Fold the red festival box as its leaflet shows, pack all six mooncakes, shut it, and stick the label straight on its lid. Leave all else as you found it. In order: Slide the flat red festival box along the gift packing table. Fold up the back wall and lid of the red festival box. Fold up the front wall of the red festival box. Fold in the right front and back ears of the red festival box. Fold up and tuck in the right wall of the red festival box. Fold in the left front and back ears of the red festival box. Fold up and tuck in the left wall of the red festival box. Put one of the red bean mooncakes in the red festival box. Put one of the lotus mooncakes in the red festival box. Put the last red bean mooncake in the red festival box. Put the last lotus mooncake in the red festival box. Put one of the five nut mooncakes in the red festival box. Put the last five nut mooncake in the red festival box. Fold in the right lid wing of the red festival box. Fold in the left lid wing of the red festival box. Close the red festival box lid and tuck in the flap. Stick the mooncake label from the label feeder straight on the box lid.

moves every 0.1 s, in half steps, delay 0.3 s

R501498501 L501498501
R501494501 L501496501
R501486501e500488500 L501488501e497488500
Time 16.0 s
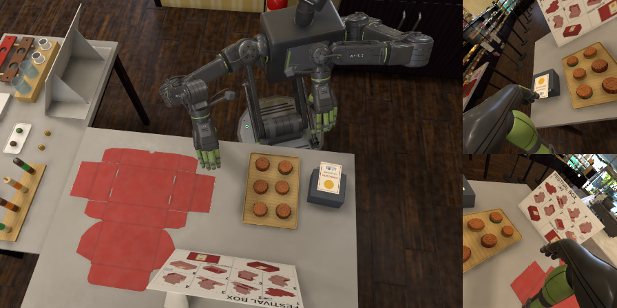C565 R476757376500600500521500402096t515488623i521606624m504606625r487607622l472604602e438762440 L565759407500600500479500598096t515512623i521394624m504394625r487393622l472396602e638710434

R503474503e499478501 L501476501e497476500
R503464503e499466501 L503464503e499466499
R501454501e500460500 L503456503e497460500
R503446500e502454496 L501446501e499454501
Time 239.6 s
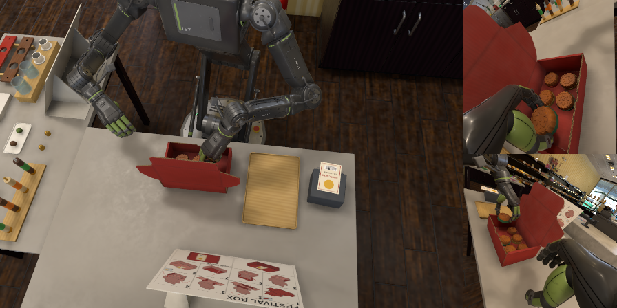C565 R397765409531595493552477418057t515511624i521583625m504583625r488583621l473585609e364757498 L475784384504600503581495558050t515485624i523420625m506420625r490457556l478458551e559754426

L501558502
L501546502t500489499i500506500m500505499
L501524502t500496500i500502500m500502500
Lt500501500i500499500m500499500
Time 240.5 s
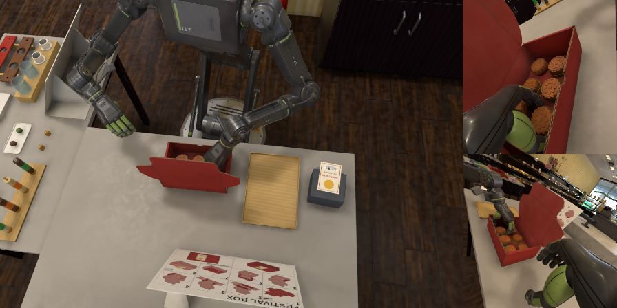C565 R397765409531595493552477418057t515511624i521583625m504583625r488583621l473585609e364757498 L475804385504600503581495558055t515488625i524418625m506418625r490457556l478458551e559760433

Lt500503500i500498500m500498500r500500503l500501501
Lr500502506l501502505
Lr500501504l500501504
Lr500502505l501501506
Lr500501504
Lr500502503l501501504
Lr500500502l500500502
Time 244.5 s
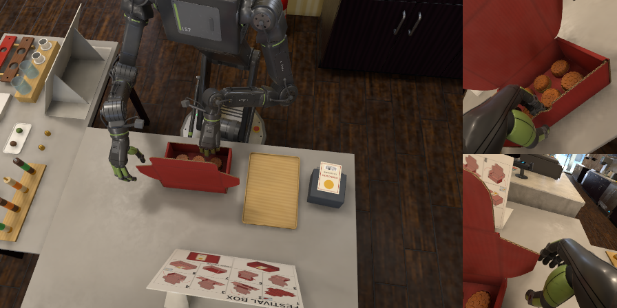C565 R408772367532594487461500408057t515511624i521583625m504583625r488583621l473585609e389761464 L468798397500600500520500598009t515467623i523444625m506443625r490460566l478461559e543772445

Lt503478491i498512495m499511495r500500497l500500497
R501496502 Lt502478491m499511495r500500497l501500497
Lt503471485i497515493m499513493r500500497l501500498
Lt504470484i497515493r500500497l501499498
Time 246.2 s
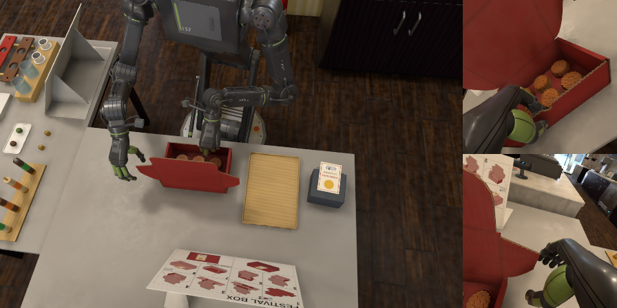C565 R408772367531594487461500408057t515511624i521583625m504583625r488583621l473585609e389761464 L468798397499600499520501598000t516460623i524448624m508449623r490458556l478458551e543772445

L500524504
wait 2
R524506502 L502526503
R549512508e503504505 L502528503
R550512522e496508514
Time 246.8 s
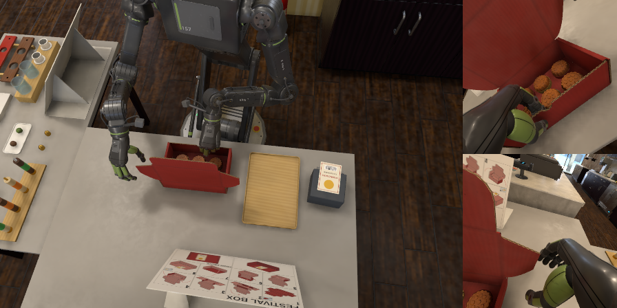C565 R408772367531594487462500408057t515511624i521583625m504583625r488583621l473585609e389761464 L468799397499600498520502598000t516460623i524448624m508449623r490457555l478458551e543772445

R535506535e497514523
R529502546
R530500547
R539498540m500498500
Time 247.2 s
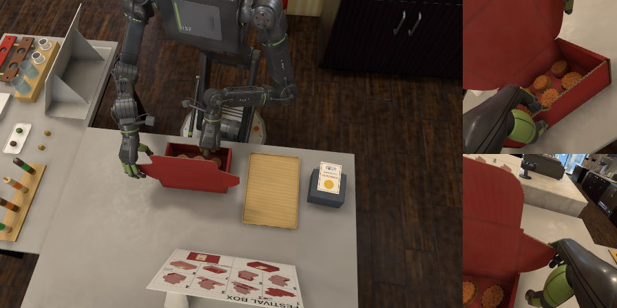C565 R416774371531594487461500408057t515511624i521583625m504583625r488583621l473585609e390762465 L468799397499600498520502598000t516460623i524448624m508449623r490457555l478458551e543772445

R553496527i500497500
R562496508m500496499e510496485
R566496487i502492500m500498499e496478465
R557496467i502491500m499500500e491466452
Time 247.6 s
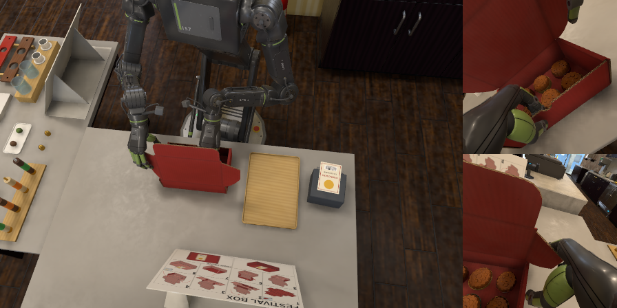C565 R423774380531594486461499408060t515511624i520588625m504585626r488583621l473585609e391766470 L468799397499600498520502598000t516460623i524448624m508449623r490457555l478458551e543773445

R548498451i502492500m500501500e494462446
R533502441i502496500e506468450 L501528506
R519506445i502500500
R503504485
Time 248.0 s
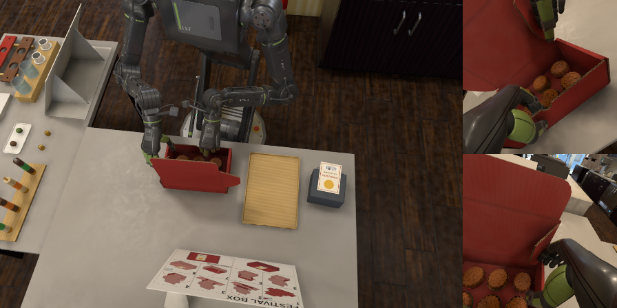C565 R435773376531594487461500408055t515511624i520580625m504582625r488583621l473585609e392763465 L468799397499600498520502598000t516460623i524448624m508449623r490457555l478458551e543772445

R489500529i501503501m500501501
R482500552i500504501m500502501
R480500556i500505500m500501500e481522543
R474498555i499504500e479522547
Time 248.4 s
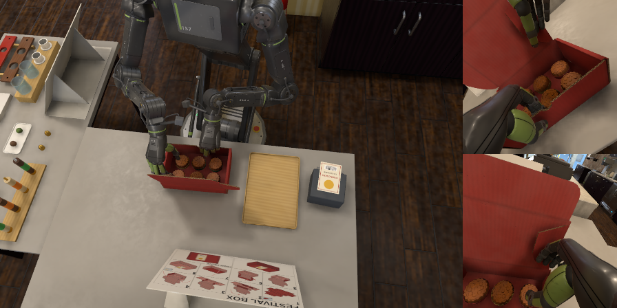C565 R438774370531594487461500408054t515511624i522578625m504582625r488583621l473585609e393759457 L468799397498600498520502598000t516460623i524448624m508449623r490457555l478458551e543772445

R468498556i499503500
R458498559
R456498556
R471500533i500499499m500499500
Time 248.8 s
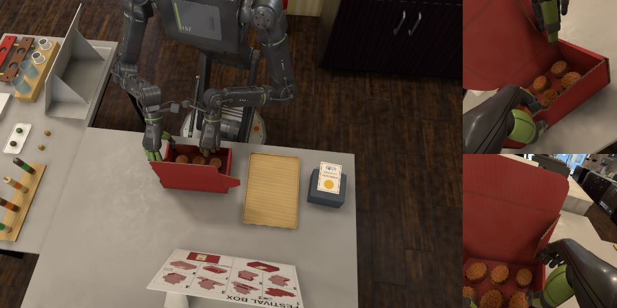C565 R433774384531594486461499408058t515511624i521584626m504583625r488583621l473585609e387764469 L468799397499600498520502598000t516460623i524448624m508449623r490457555l478458551e543772445

R490500511
R499500498i500499500
hold
R499500498
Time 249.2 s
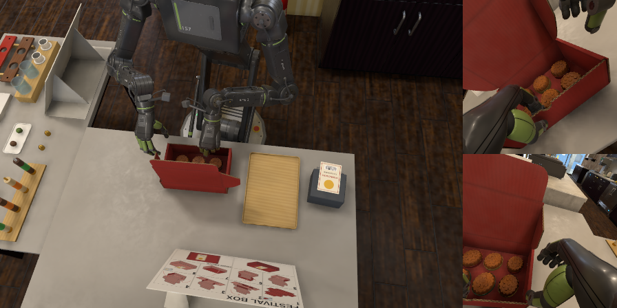C565 R427773392531594486461499408057t515511624i521583625m504583625r488583621l473585609e382764476 L468799397499600498520502598000t516460623i524448624m508449623r490457555l478458551e543772445

hold
R485500490
R461498477500498500500
R454496462499496498500
R473500451
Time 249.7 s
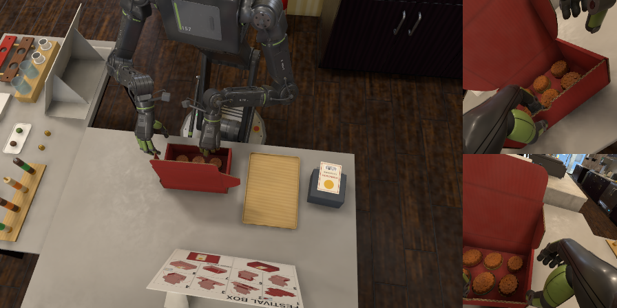C565 R427773392531594487461500408057t515511624i521583625m504583625r488583621l473585609e381764476 L468799397499600498520502598000t516460623i524448624m508449623r490457555l478458551e543772445

R504504456502498499500
R535504468
R553502480
R562498482
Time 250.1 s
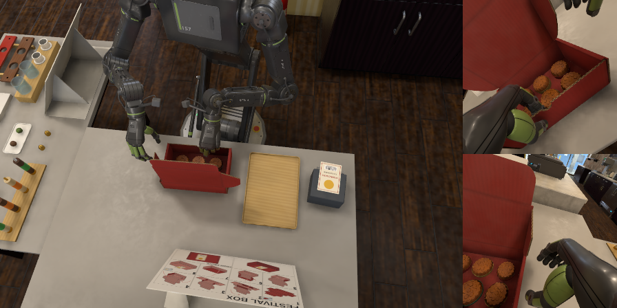C565 R420773385532594487463500407057t515511624i521583625m504583625r488583621l473585609e379762474 L468799397499600498520502598000t516460623i524448624m508449623r490457555l478458551e543772445

R559496475
R553494460e534488455
R538498450i501501500e514474452
R524504446e507470457
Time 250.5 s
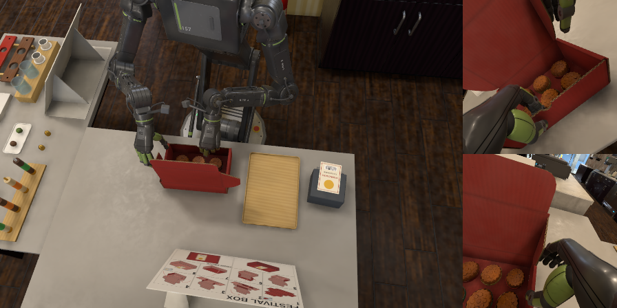C565 R429774380532594488464501407057t515511624i520582625m504583625r488583621l473585609e386762467 L468799397499600498520502598000t516460623i524448624m508449623r490457555l478458551e543772445

R513508451i502502500e513478467
R506510455e515488475
R501508481m501502500e505498493
R493502520i500501500
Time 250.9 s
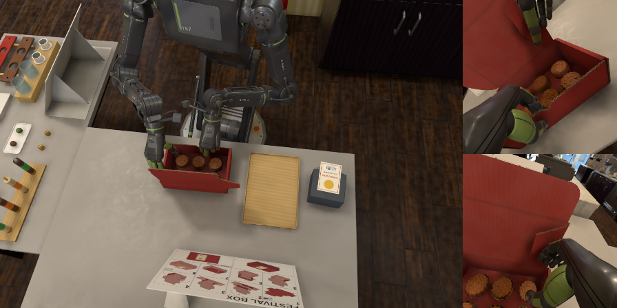C565 R438774370532594488463501407056t515511624i520582625m504582625r488583621l473585609e391758457 L468799397499600498520502598000t516460623i524448624m508449623r490457555l478458551e543772445

R489498548m501504501
R484498560e482526545
R479496563500500500500
R475496564m500499500
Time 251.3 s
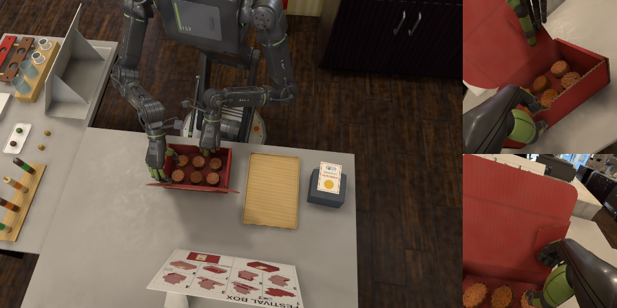C565 R439774367532594487463500407056t515511624i522583625m504581625r488583621l473585609e392757456 L468799397499600498520502598000t516460623i524448624m508449623r490457555l478458551e543773445

R466498569
R458500571i499500500
R463500556
R481500527
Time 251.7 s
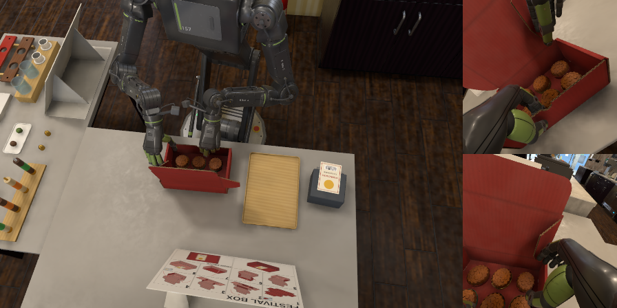C565 R435774380532594487463500407058t515511624i521583625m504584626r488583621l473585609e387761465 L468799397499600498520502598000t516460623i524448624m508449623r490457555l478458551e543772445

hold
Ri501500500
hold
hold
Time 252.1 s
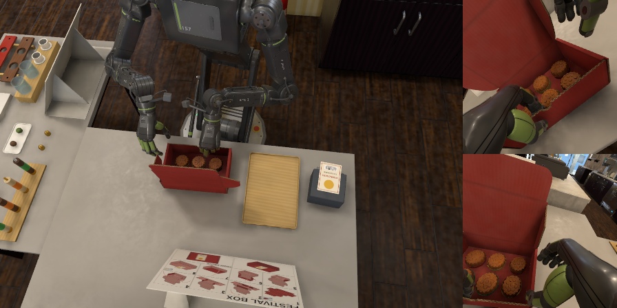C565 R428773391532594487463500407057t515511624i520583625m504583626r488583621l473585609e380763475 L468799397499600498520502598000t516460623i524448624m508449623r490457555l478458551e543772445

hold
R498502497
hold
hold
hold
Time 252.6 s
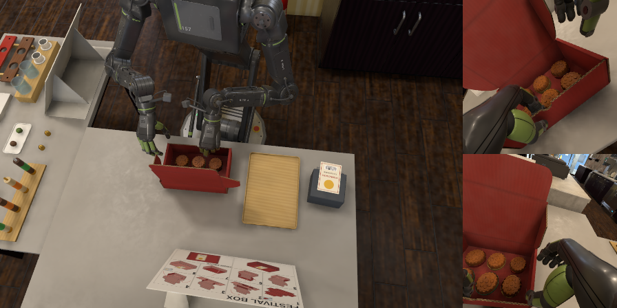C565 R428773391532594487464500407057t515511624i521583625m504583626r488583621l473585609e380763475 L468799397499600498520502598000t516460623i524448624m508449623r490457555l478458551e543772445

Lt502484493i498507497m498506497
Lt500501500i500501500m500501500
L501528506t500502500i500498500m501498500
hold
Lt500501500i500498500m500498500
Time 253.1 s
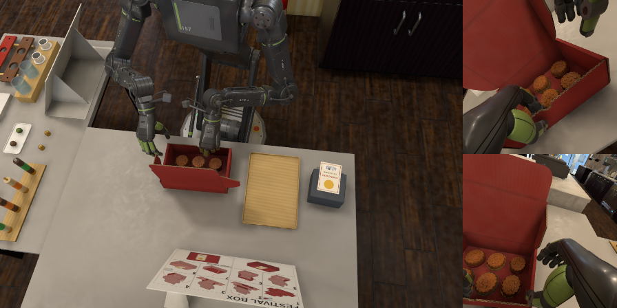C565 R428774391532594487464500407057t515511624i521583625m504583626r488583621l473585609e380763475 L468799397499600498520502598000t516460623i523447624m508449623r490457555l478458551e543772445

Lt500502500i500496500m500496500
Lt499505501i500494501m500493501r500501504l501502503
R500498500 Lt499505501i500494501m499493502r500503510l501502505
Lt499503501l500501504
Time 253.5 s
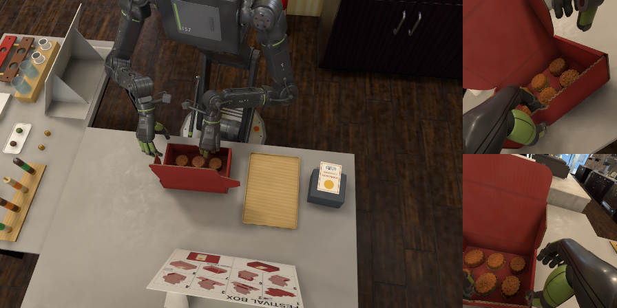C565 R428774390532594488464500407057t515511624i521583625m504583626r488583621l473585609e380763475 L468801397500600499520501598003t516464623i524445624m509446623r490457554l478458550e543773445

Li500498500m498498501r501503512l501501505
Lt500504501i500495500m499495501r500501513
Lt500504500r500500514l501500504
Lt500503500l500500502
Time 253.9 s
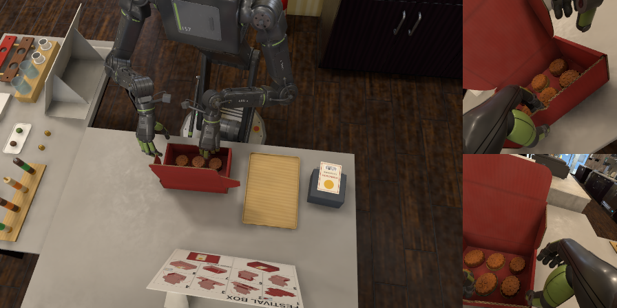C565 R428774390532594488464500407057t515511624i521583625m504583626r488583621l473585609e380763475 L467800397500600499520501598014t515468624i524439625m508439625r490459558l478460555e543773445

Lr500498513l500500502
L504508502509502499500t500504500i500496500m499495500
L506478499520504498500i500496500
L509450492523506496500t500508500i500492500m500493500r499497510
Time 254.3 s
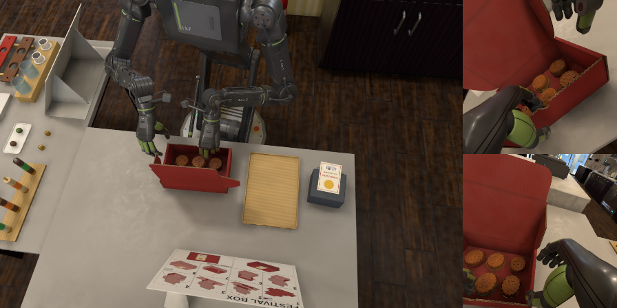C565 R428774391532594487464500407057t515511624i521583625m504583626r488583621l473585609e380763475 L467799397501600498520502598022t515472624i524434625m507434626r490461563l478461559e542773445

L508430490523508496500m500495500r499499500
L527432498517508497500m500496500r500501495
L559446505508506502500t500502500r500500496
L571458491494510513500t500504500i500497500m500497500r500500498
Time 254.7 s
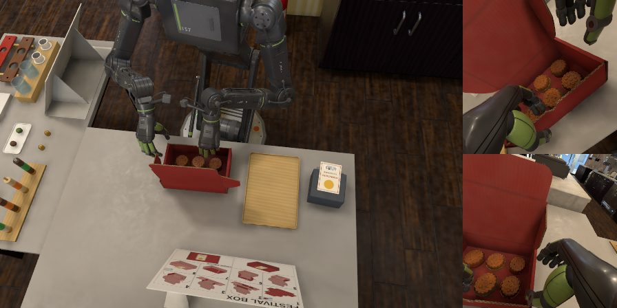C565 R428774390532594488464500407057t515511624i521583625m504583626r488583621l473585609e380763475 L469792397504599510523489597035t515478624i524428625m506428626r490459575l479461560e540772441

L557460459483520526500m500497500r500500498
L540458435476528535500t500505500i500495500m500495500
L532458428472528539500t500504500r500500498e593462524
R509502507503490505500t500501500i500499500m500499499r500499500l500499500 L531460433471526538500t500506500i500494500m500494500r500500498
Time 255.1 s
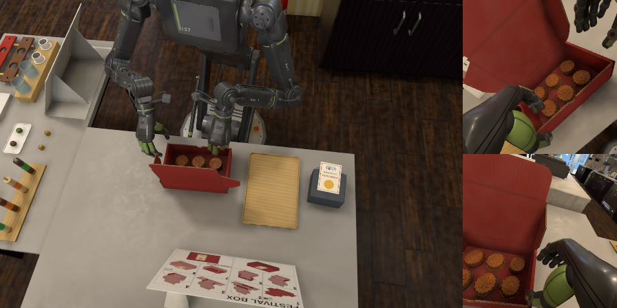C565 R428774390532594488464500407057t515511624i521583625m504583626r488583621l473585609e380763475 L480781394499599512531489595043t515482624i524424625m506424626r490459570l479461560e546768438

R524506521507472517500 L535460440474526534500r500500498
R538510529510460524500t500504500i500498500r500498500l500498500 L540458446474524531500t500506500i500494500m500494500r500500498
R542514529512458525500t501512499i500494500m500497500r500498500 L544460456477522528500
R553522522514462524500t500505500i500495500m500496500r500495500l499496500 L546462464477520525500t500506500i500494500m500495500
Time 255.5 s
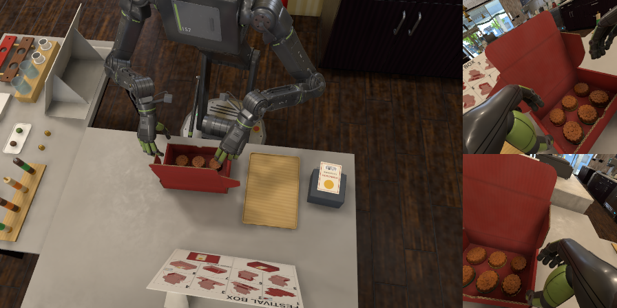C565 R430774391530595491469501405056t515511624i521583625m504582625r488583622l473584609e380763474 L486773379473596495549518585055t515488624i524418625m506418626r490460568l479461560e566761443

R565532515517472525500i500496500m499496500l499496500 L546464468480518521500i500496500
R569542511513484522500t499502501i500495500m499496501r500495500l500496500 L545470467480518521500t500506500i500495500m500494500e526472508
R560552507504494519500i500495500m500496500r500495500l500495500 L541476462480520521500
R541562506493502511500i500495500m500495500r500495500l500495500 L532486456481522523500t500506500i500494500m500494500
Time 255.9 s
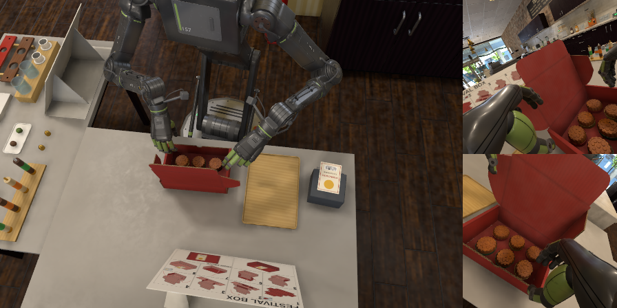C565 R439779397512599507497507400044t516519624i521578625m504579625r488579622l473581609e381760468 L495764369454587486556541572067t515494624i524412625m506412626r490460566l479461560e579751446

R523568507481508504500t500504500i500495500m500495500r500495500l500496500e514526531 L522494447480524526500i500496500
R511554507479510500500t500505500i500495500m500495500r500495500l500495500e501522534 L512504442479526528500t500506500i500494500m500495500
R503526505t500505500i500496500m500495500r500495500l500495500e500512521 L505516434479526528500
Rt500505500i500495500m500495500r500495500l500495500 L496526433481526527500t500505500i500495500m500495500
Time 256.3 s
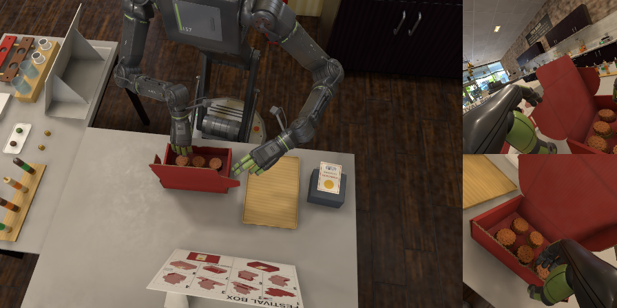C565 R450791398500600508499508400037t515521625i521572625m504574625r488573622l472575609e391762463 L503761359438577483558559556080t515501624i524406626m506406626r490460566l479461560e580750446

Rt500505500m500495500r500496500l500495500 L484528437485524525500
Rt500505500i500495500m500495500r500495500l500495500 L477524449487518521500
Rt500504500m500495500l500496500 L481512472491510512500
Rt501509497i500495498m500498499
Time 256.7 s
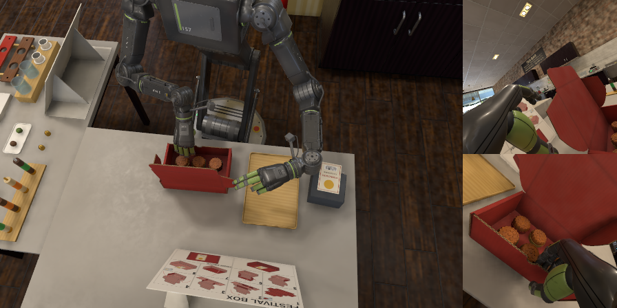C565 R451797398500600500495500400025t515527625i521566625m504567625r488566622l473569609e392765467 L503764346420559487552578536092t514507624i524399625m506400626r490460566l479461560e562758433

Rt500501500i500499500m501500500
Rt500499500m500499500r500497500l500497500
Rt500505499i500498500m500498500
Rt500501500i500498500m500496500
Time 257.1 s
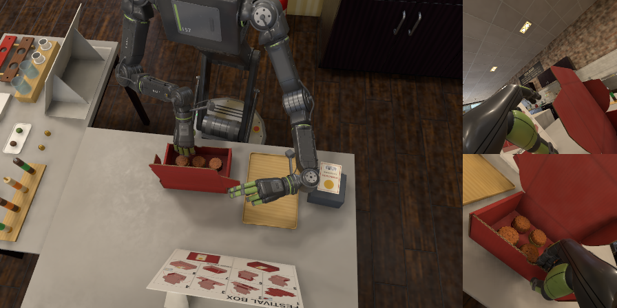C565 R451797398500600501495501400012t516535623i521560624m504562625r488562622l473564609e392765467 L499767340415551490547584528094t514508624i524399626m506399626r490460566l479461560e551756422

Rt501510497i499495498m500498499
Rt499498501i500500501m500499500
Rt500506498i500497499m500499499
Rt501514495i500493498m500496499r500496500l500496500
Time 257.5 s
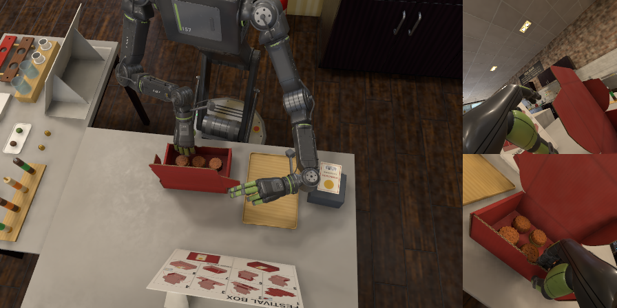C565 R451797398500600501495501400008t516536623i521559625m504560625r488560622l473562609e392765467 L499767340415552490547583529094t514508624i524399626m506399626r490460566l479461560e551756422

Rt503525488i499486494m500493497r500498500l500498500
Rt504527486i499485494m500493497r500496500l500496500
Rt503523488i499485493
Rt503524488i499483493m500494498r500497500l500497500
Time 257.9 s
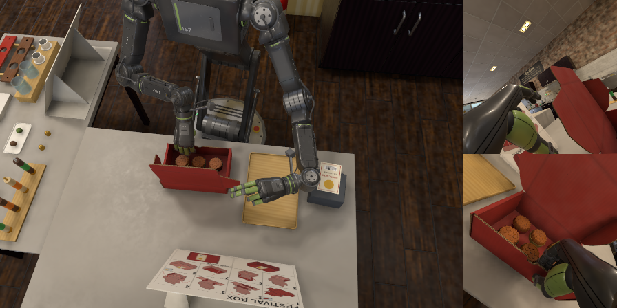C565 R451797398500600501495501400000t515542622i521556624m504557624r488558622l473560609e392765468 L499767340415552490547583529094t514508624i524399626m506399626r490460566l479461560e551756422

Rt504525487i499482492
Rt504527486i499481492m501493498r501495498l500498500
Rm501492497r501494498l500498500
hold
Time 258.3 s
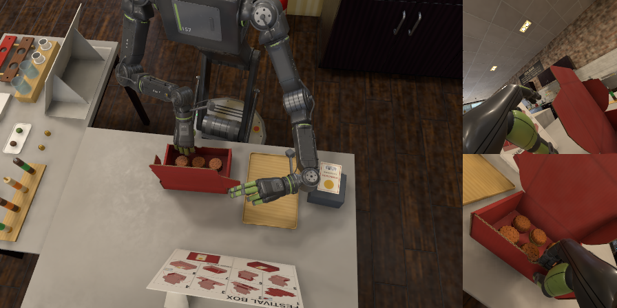C565 R451797398500600500495500400000t516543622i521556624m504556624r488555622l473556609e392765468 L499767340415552490547583529094t514508624i524399626m506399626r490460566l479461560e551756422

Rt503528485i497481491r500496498
hold
hold
hold
R500498504
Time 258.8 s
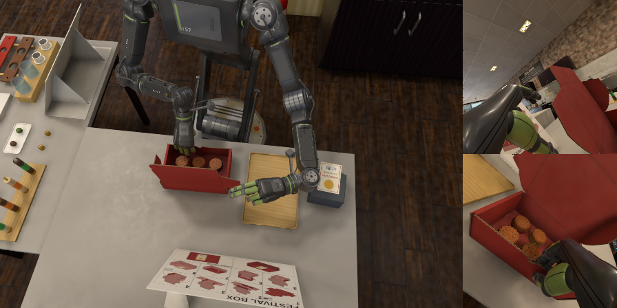C565 R451797398500600500495500400000t517543622i525555625m504554624r488554622l473554609e392765468 L499767340415552490547583529094t514508624i524399626m506399626r490460566l479461560e551756422

R501496506 L498496504
R501496506t501529484i493481491
hold
hold
hold
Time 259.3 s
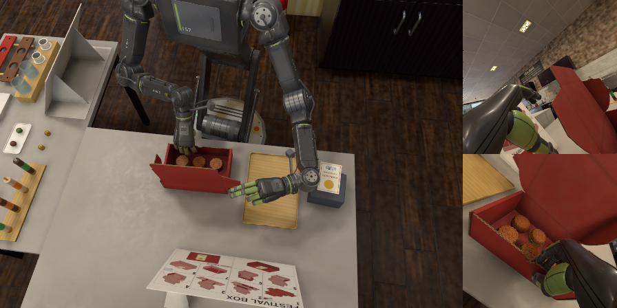C565 R451797398500600501495500400000t518542622i526554625m504554624r488553621l473554609e392765468 L499767340415552490547583529094t514508624i524399626m506399626r490460566l479461560e551756422

R497500502
R497504502
R498510504
R498516504500500500500
R497520502
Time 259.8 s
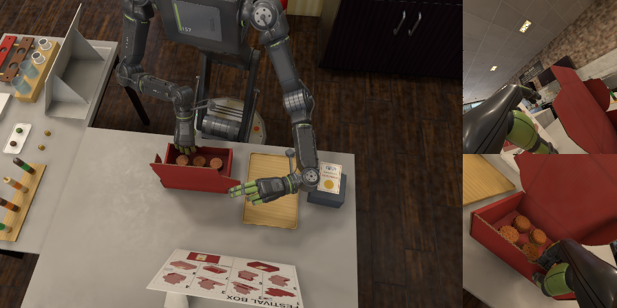C565 R452797399500600500495500400000t517543622i523555625m504554624r488553621l473554609e392765468 L499767340415552490547583529094t514508624i524399626m506399626r490460566l479461560e551756422

R497524502t501529484i497480490r501498499
R498524504t503530484i497483492r501497499
hold
R495524503
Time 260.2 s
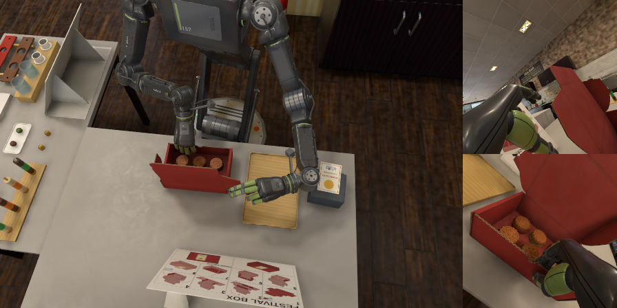C565 R452797399500600499496499400000t517543622i523554625m504554623r488553621l473554609e392765468 L499767341415552490547583529094t514508624i524399626m506399626r490460566l479461560e551756422

hold
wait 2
Li499499500m500499500r500501502
Lt501502499i498498499m499498499r500502518l501502510
Lt501504499i498497499m498496500r498480546l500495533
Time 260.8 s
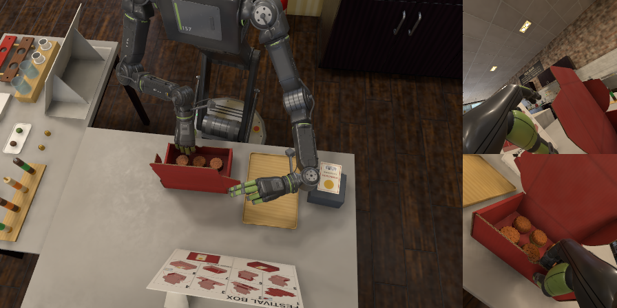C565 R452797399501600499496499400000t515543622i519555625m504554623r488553621l473554609e392765468 L499767341415552490547583529094t514508624i524399626m506399626r490460566l479461560e551756422

Li498497499m498496500r496449551l496466547
Lm499497500r498435532l491438531
hold
Lr501482499l498471495
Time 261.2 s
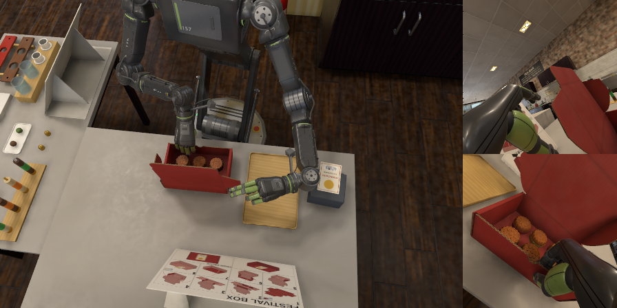C565 R452797399501600499496499400000t515543622i519555625m504554623r488553621l473554609e392765468 L499767341415552490547583529096t515511623i522398626m505396625r489453603l480461584e551756422

Lr500493499l500488495
R494526501 L488498500500502500500t500498501i500501501m500501500r500500499l501495498
L464496502499504503500t500487503i500507502m500504500r500501500
R494528501 L448494507502504503500t500498500i500504501m500501500r500503500l500502501
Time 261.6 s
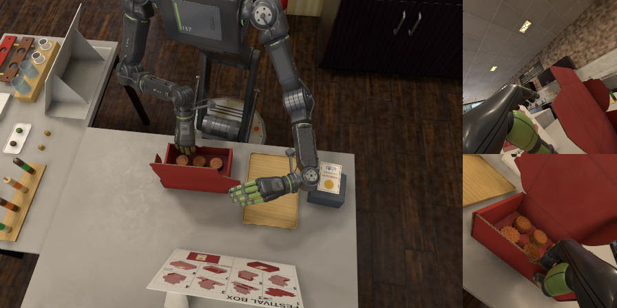C565 R452797399501600499496499400000t515543622i519555625m504554623r488553621l473554609e392765468 L499766341415552490547583529096t515512623i521394624m504394625r488397622l472401605e551756422

L454496516514506501500t500491502i500507502m500504500l500502501
L471500526527510498500t500503500i500499500m500502500
L485502537538510498500t500496501i500502500
L487502545546508499500t500504499i500498499e531508528
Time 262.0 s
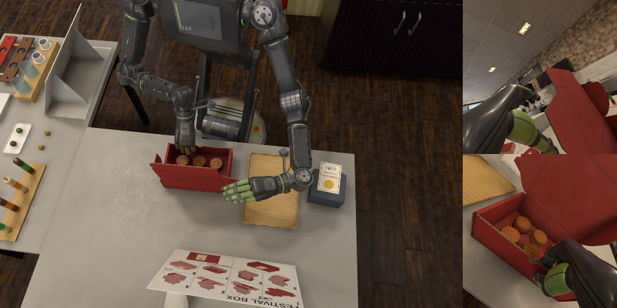C565 R452797399501600498496499400000t515543622i519554624m504554623r488553621l473554609e392765468 L492765342414550493547584529093t515506624i521400626m504396625r488397622l472399604e548757422

L478500545545502501500e530512536
L466492536541498506500t502504499
L455482522534496510500
L448474507526500517500t505501499
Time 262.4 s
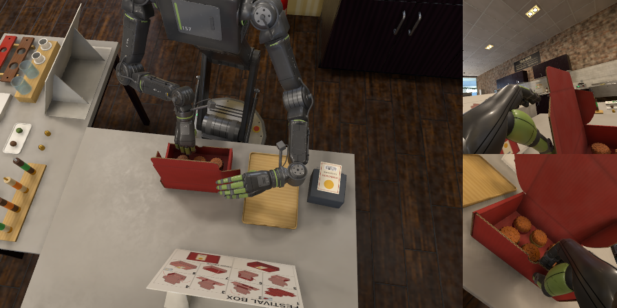C565 R452797399501600499496499400000t515543622i519554624m504554623r488553621l473554609e392765468 L489766351415550513550572549091t513506625i521400626m504398625r488398622l472399604e552759426

L447472489516510523500t506498500
L450468474504520526500t506496501
L456468468488522523500t505495502
R494528506 L462470471472516516500
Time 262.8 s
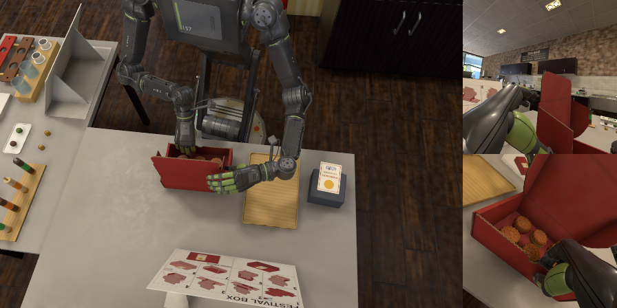C565 R452797399500600498496498400000t515543622i519554624m504554623r488553621l473554609e392765468 L480761356410538523543564564096t513512622i521399625m504398625r488398622l472399604e552761430

L470472480459508510500t501494502
L479476492450500506500t499493502
L487486505447494501500t497493502
R494528506 L493494516448488498500t496493502
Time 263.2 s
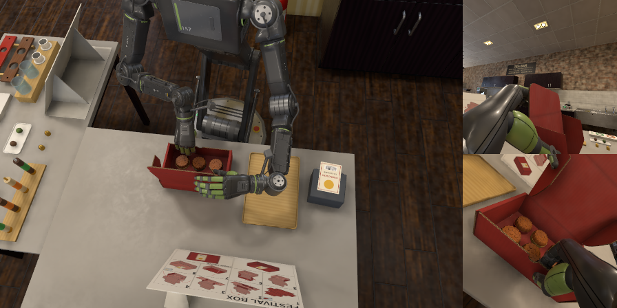C565 R452797398501600498496498400000t516543622i519555625m504554623r488553621l473554609e392765468 L471755350410528532541576550096t519512623i521399625m504398625r488398622l472399604e538757418

L499502522449484495500t494494501e521528532
L498506524449480495500t493495501e523532540
R495528507 L496514525450478497500t490496500
L495520524451476496500t487498500
